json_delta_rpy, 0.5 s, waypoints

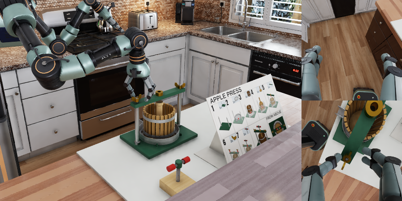R 482 -479 252, 9 11 -99, 75 -66 0, 44, tips 0 -31 145, 12 30 147, -12 30 147. L 596 260 366, 68 3 -74, 1 -100 -3, 126, tips 0 75 145, 12 -74 147, -12 -74 147. Base. Camera 131 -1553 746, 31 85 -42, 94 -35 0

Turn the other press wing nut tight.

{"right": {"position": {"x": 1.1, "y": 2.6, "z": 0.9}, "rotation": {"roll": -0.1, "pitch": -0.2, "yaw": -0.1}, "thumb": {"thumb_x": 0.0, "thumb_y": 0.6, "thumb_z": -0.2}, "index": {"index_x": 0.0, "index_y": 0.7, "index_z": 0.2}, "middle": {"middle_x": 0.0, "middle_y": 0.1, "middle_z": -0.1}}, "left": {"position": {"x": -0.1, "y": 0.2, "z": 0.1}, "rotation": {"roll": -0.1, "pitch": 0.2, "yaw": 0.0}, "index": {"index_x": 0.0, "index_y": -0.1, "index_z": 0.0}, "middle": {"middle_x": 0.0, "middle_y": -0.1, "middle_z": 0.0}}, "base": {"forward": 0.2, "left": -0.9, "turn_left": 0.0}}
